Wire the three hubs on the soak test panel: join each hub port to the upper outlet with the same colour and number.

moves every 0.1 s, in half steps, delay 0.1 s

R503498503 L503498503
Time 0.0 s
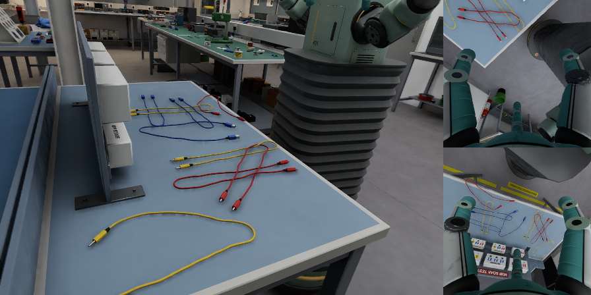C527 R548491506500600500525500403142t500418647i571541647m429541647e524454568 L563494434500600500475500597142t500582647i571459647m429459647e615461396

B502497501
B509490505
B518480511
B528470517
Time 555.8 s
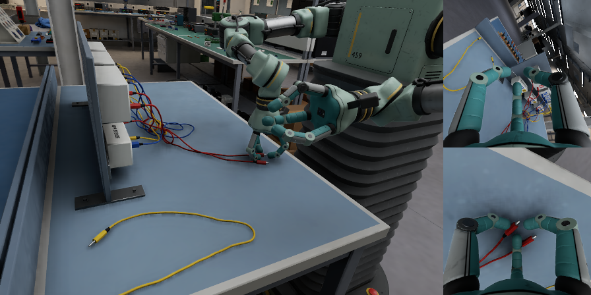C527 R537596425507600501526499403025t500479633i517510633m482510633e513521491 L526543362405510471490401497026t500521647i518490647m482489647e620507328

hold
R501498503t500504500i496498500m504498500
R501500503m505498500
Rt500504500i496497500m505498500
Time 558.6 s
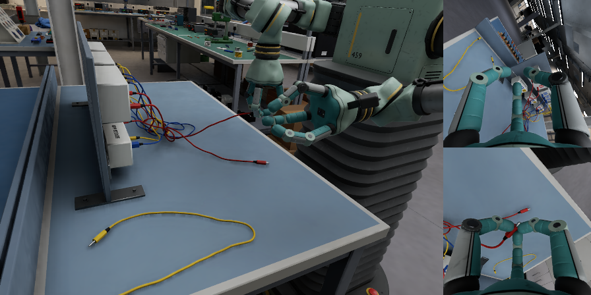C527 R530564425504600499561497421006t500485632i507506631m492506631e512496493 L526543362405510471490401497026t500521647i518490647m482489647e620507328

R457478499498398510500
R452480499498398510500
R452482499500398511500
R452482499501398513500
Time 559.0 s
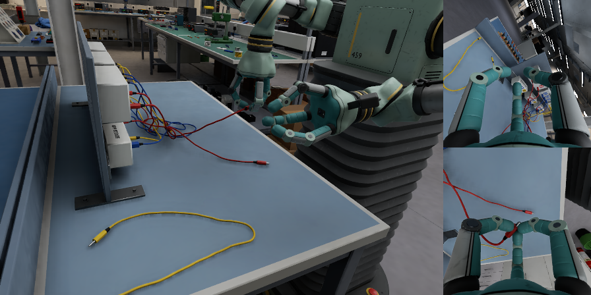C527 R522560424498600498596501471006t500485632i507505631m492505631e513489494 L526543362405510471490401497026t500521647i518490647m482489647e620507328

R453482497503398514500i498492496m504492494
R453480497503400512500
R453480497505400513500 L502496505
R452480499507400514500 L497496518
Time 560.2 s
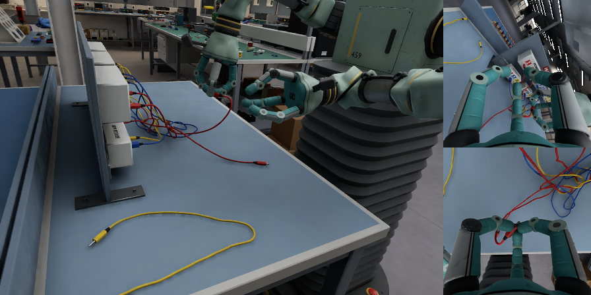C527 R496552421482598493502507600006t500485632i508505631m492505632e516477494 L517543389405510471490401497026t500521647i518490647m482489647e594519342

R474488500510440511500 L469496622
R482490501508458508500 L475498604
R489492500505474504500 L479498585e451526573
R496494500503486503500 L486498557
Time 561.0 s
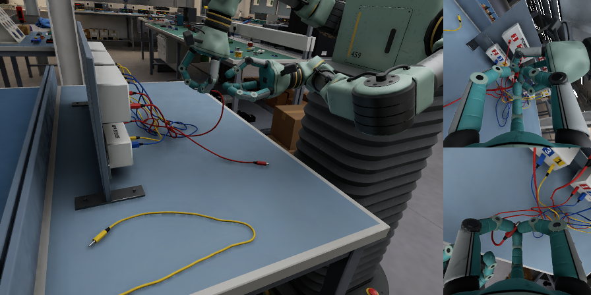C527 R489550421477597492457497590006t500485632i508505631m492505632e516476493 L509543419405509470491400497026t500521647i518490647m482489647e574534368

hold
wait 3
R504498500 L504498500
L505498498
hold
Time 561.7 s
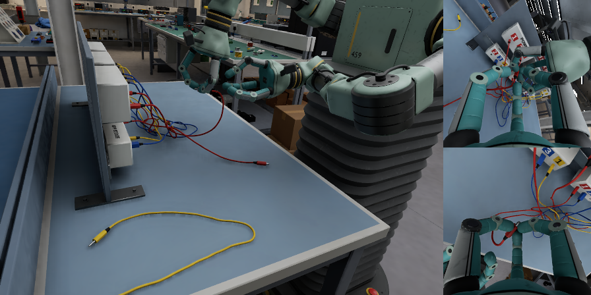C527 R489550421477597492457498590006t500485632i508505631m492505632e516476493 L509543419405509470491400497026t500521647i518490647m482489647e574534368

hold
hold
hold
L497498507499500502500
L491502516
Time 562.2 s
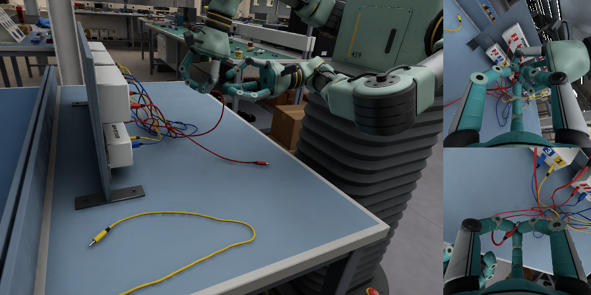C527 R489550421477597492457498590006t500485632i508505631m492505632e516476493 L509543419405509470491400497026t500521647i518490647m482489647e574534367

L480510526498502504500
L470518529
L463524519498502504500
L462528508
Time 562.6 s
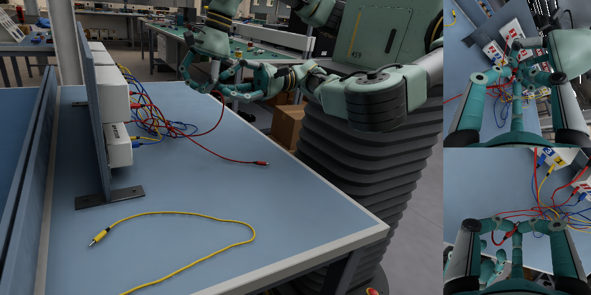C527 R490550421477597492457497590006t500485632i508505631m492505632e516476493 L505546423405508471493400498026t500521647i518490647m482489647e572534371

L465520496
L470508494
L475498492
R504496500 L483498495e491474501
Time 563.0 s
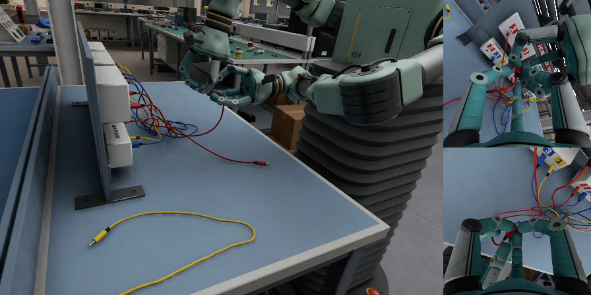C527 R489550421477597492457498590006t500485632i508505631m492505632e516476493 L498549422404507471494400498026t500521647i518490647m482489647e570532373

L489498495
L494496498
L498498499
hold
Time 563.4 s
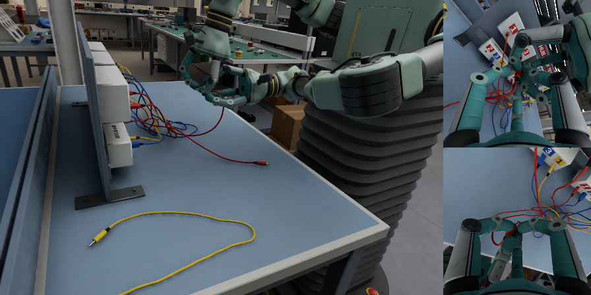C527 R490550421477597492457498590006t500485632i508505631m492505632e516476493 L496549422404507471493400498026t500521647i518490647m482489647e569529373

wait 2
Lt500495500i495503500m504502500
hold
Lt500495500i495503500m504502500
Lt500495500i495503500m504503500
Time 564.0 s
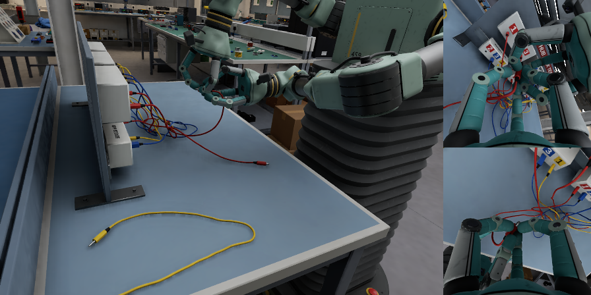C527 R490550421477597492457498590006t500485632i508505631m492505632e516476493 L496549421404507471493400498020t500518647i515492647m484491647e569528373

Lt500495500i495503500m505503500
Lt500495500i495503500m505503500
Lt500501499i498501499m506504499
Lt500501499m506504499
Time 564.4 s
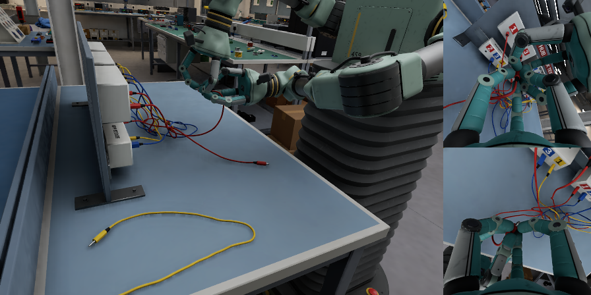C527 R490550421477597492457498590006t500485632i508505631m492505632e516476493 L496549422404507471493400498011t500513647i511494648m487492648e569528373

Lm506505499
Lm506505499
Li497501499m502503499
Lt500494497i491505495m508506494
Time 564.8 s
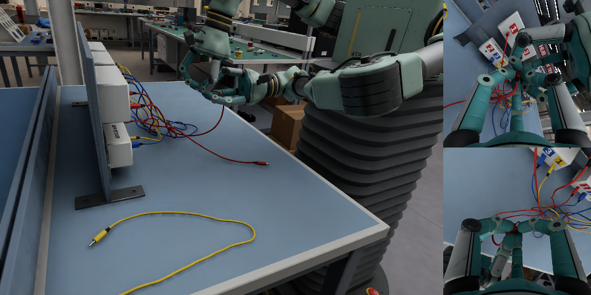C527 R490550421477597492457498590006t500485632i508505631m492505632e516476493 L496549422404507471493400498009t500515647i511494647m492494648e569528373

Lt500488495i485509491m514509490
Lt500486493i482510488m517511487
Lt500491496i488507493m510508493
hold
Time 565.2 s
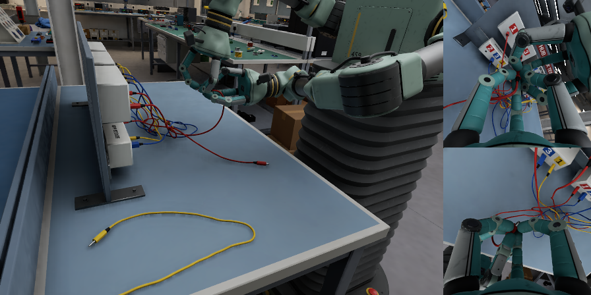C527 R490550421477597492457497590006t500485632i508505632m492505632e517476493 L496549421404507471493400498005t500513646i509495646m494495646e569528373

hold
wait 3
Rt500505497i499496498m502496497
Rt500500501i499500500m501500500
Rt500498500i501501500m499501500
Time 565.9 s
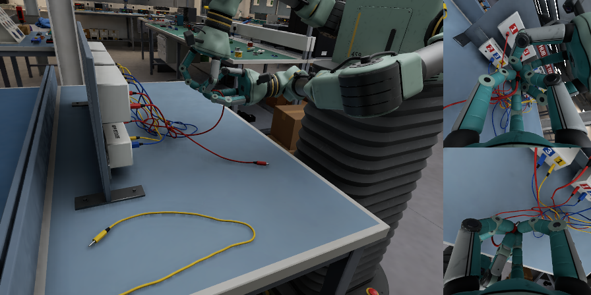C527 R490550421477597492457498590006t500485632i508505632m492505632e516476493 L496549421404507471493400498005t500514646i509495646m494495646e569528373

Rt500497500i503501500m497501500
Rt500496499i504502500m496501500
Rt500494500i508504500m490504500 Lt500491495i489508493m509509493
Rt500496500i507504500m489504501
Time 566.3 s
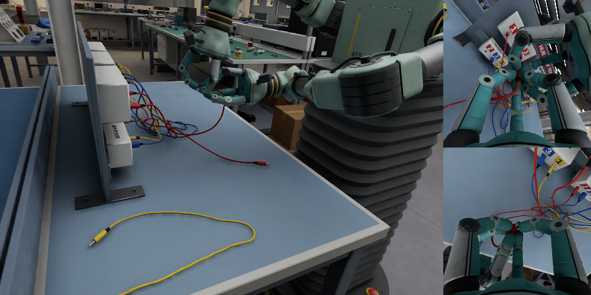C527 R490550421477597492457498590012t500482632i510506632m491507631e516476493 L496549422404507471493400498005t500514646i509495646m494495646e569528373

Rt500499501i506503501m489504502
Rm491503502
Rm493501502
hold
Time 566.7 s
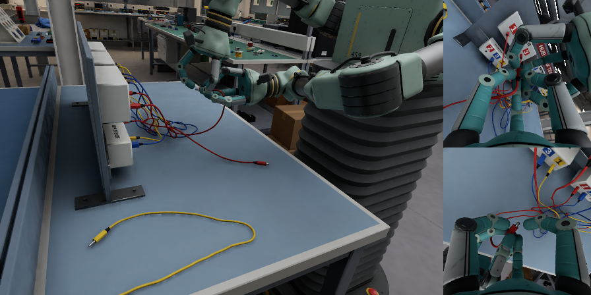C527 R490550421477597492457497590026t500479632i517510632m481512632e516476493 L496549421404507471493400498005t500514646i509496646m494495646e569528373

Rm496499502 Li489508493m508508494
R502496501m497498502 Lt500489494i487509491m509509493
R498492499m498497502 Lt500487494i486510490m511510492
R493484501 Lt500486493i484511489m513511491
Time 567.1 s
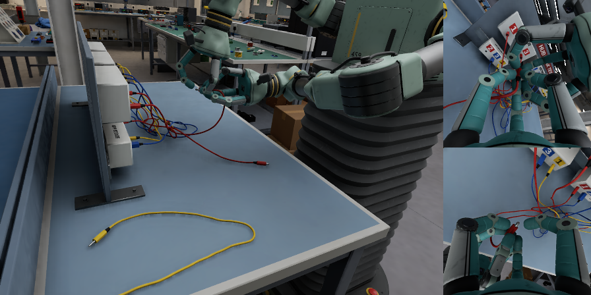C527 R489549421477597492457497590028t500479633i518510633m479513633e516476493 L496549421404507471493400498005t500514646i509496646m494495646e569528373

R488476502m499497501 Lt500490495i490508493m507509494
R487460516m501497500
R485446539m503499499
R489440565m504500499 Li490508494
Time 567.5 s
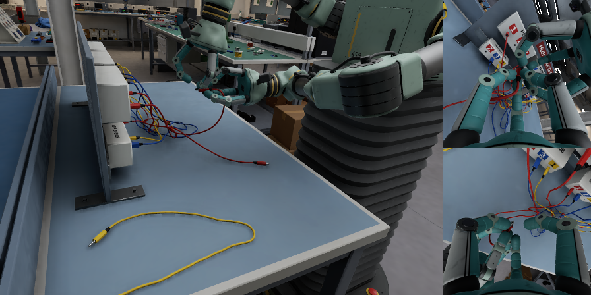C527 R487545422477597492457497590028t500479633i518510633m478510634e517474493 L496549421404507471493400498005t500514646i509496646m493496646e569528373

R493446582m503501499
R498460580
R499472563 Lm508507495
R500482535
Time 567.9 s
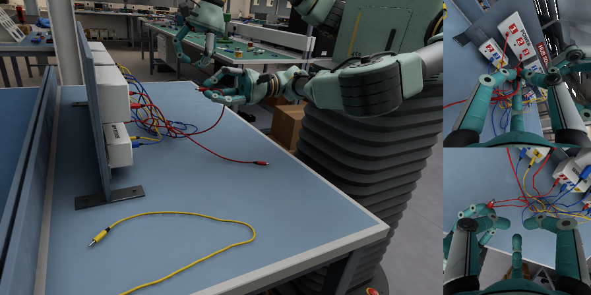C527 R485537435477597491457498590026t500479633i518510633m481511633e517468506 L496549422404507471493400498005t500514646i509496646m493496646e569528373

hold
R501496503
hold
hold
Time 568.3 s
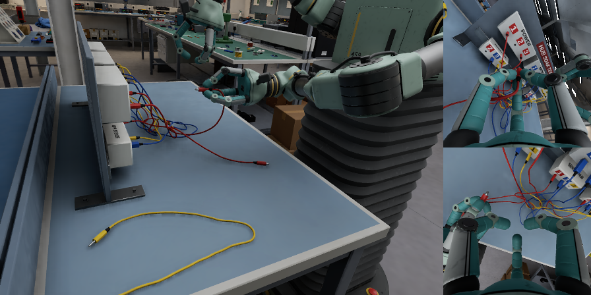C527 R485535438477597492457498590026t500479633i518510633m481511633e518467510 L495549422404507471493400498005t500514646i509496646m493496646e569528373

hold
R508498508497514497500
R509498515493530495500 L503498499
R514498528489556491500 L502512490500494500500
R519500537485578489500 L498530480501488498500
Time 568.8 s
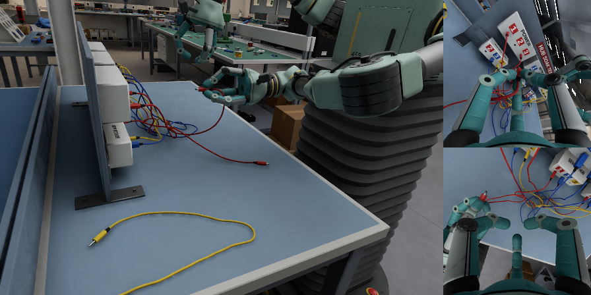C527 R485535439478597492463500593026t500479633i518510633m481511633e517467511 L496549422404507471493400498005t500514646i509496646m493496646e569528373

R522500544484592487500 L489562465502478496500
R523502547484598487500 L476586455502474496500
R523502549485600485500 L457602449502480496500t500488494i491509493e498536530
R523502549487600486500 L438602452e489512530
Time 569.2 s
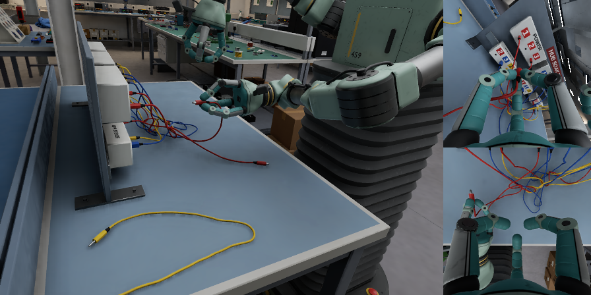C527 R489536446481598493513509599026t500479633i518510633m481511633e517468518 L493558416408509461492400497005t500514646i509496646m493496646e570535375

R523502547487600486500 L424590454e481496535
R523500547488600488500 L418576458500500500500i490509493e479496543
R525500548490602489500 L422554460t501486493i489511492m510508493e478494545
R525500548492602488500e504506537 L430534465i487512491m512509492
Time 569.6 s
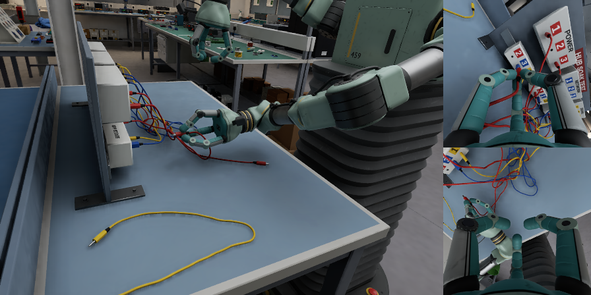C527 R492537455486599494568513572026t500479633i518510633m481511633e517470526 L481576408410509457492400496005t500514646i509496646m493496646e568537381

R523502547492602488500e505506535 L442518473t501485492i486512490m513510491
R523502547492602488500 L453512478
R523502547493602491500 L468506484t501487493i489510492m509508494
R523500547496602489500 L481504489t501489495i491509494m506506496
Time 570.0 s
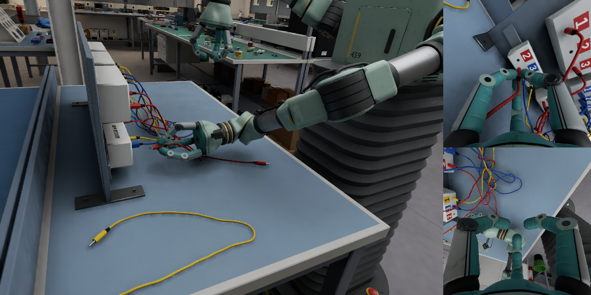C527 R496538464491599496598510518026t500479633i518510633m481511633e518471534 L469581402410509457492400496004t500514646i509497646m494496646e565537388

R523500547498602490500
R523500547498600490500 Lt501488494
R524502545499600491500
R522502544499596491500
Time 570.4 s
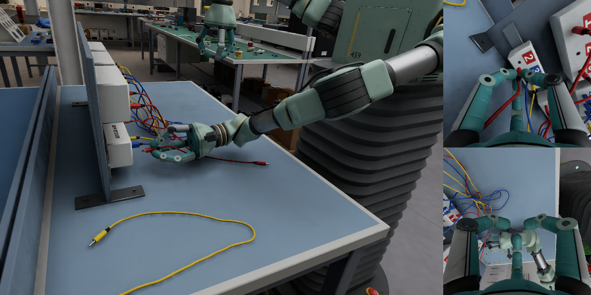C527 R499538472495600498590504457026t500479633i518510633m481511633e519474542 L466582401410509457491400496005t500514646i509497646m493496646e565537389

R520502539501586494500 L503496499
R517500531500570496500
R513500521502550496500
R510498513502532496500
